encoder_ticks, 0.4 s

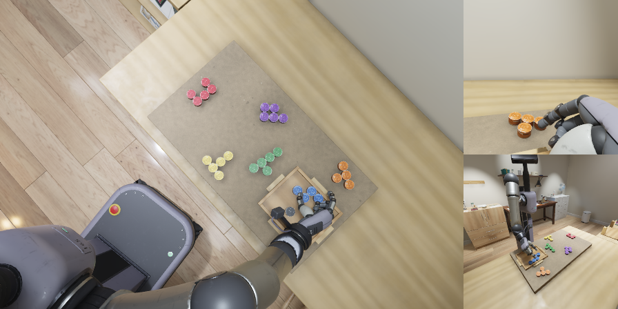R joints 135 25 -26 112 -33 46 65, 523 -369 89, 59 37 -72, 64 -76 13, 39, tips 12 4 105, 12 74 106, 5 36 62, -9 34 55. Torso joints 735. Base. Camera 381 -213 998, 11 8 -99, 61 -79 1
3584,2337,1752,3322,1675,2569,2786,39,12,4,105,12,74,106,5,36,62,-9,34,55,735,0,0,2048

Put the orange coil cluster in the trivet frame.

3484,2433,1836,2980,1135,2368,3184,39,12,4,105,12,74,106,5,36,62,-9,34,54,734,0,0,2048
